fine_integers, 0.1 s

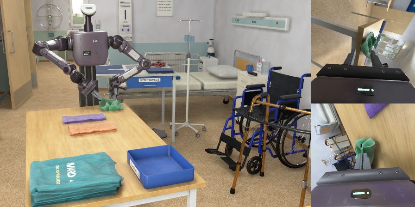R 599 -34 933, 24 69 -68, -30 -62 -73, 3. L 397 125 875, 92 -19 -34, 36 9 93, 46. Base. Camera 2888 -460 1530, -90 33 -27, 34 94 0
59922,-3398,93322,-22770,4793,-1260,281,39725,12513,87489,14478,13859,7923,4590,0,0,0

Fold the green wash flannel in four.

59863,-3470,95575,-23257,4349,-2464,0,39788,12358,88170,13667,14386,7309,4590,-9,11,4
